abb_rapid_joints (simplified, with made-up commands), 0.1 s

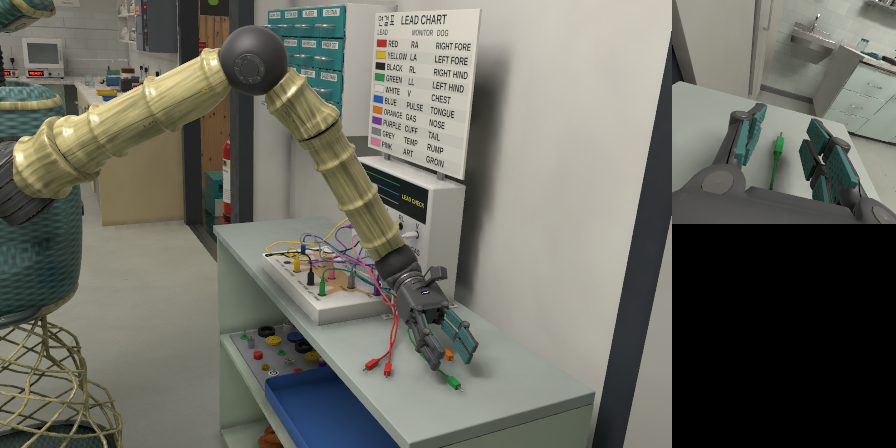R joints 128 30 -7 92 -104 -69 -35, 708 -763 817, -8 -92 -38, -100 9 -1, 55. Torso joints 495. Base. Camera 55 -1498 1328, 47 84 -29, 88 -48 4
MoveAbsJ [128.1,30.2,-7.4,92.3,-103.8,-68.9,-34.9], v10, fine, tool0;
g_MoveTo 54.9;
Set_torso [495.3];
Set_base [0.0,0.0,0.0];

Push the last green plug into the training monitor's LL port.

MoveAbsJ [128.0,30.3,-7.4,92.2,-103.9,-68.8,-34.9], v10, fine, tool0;
g_MoveTo 22.9;
Set_base [0.0,0.1,0.0];
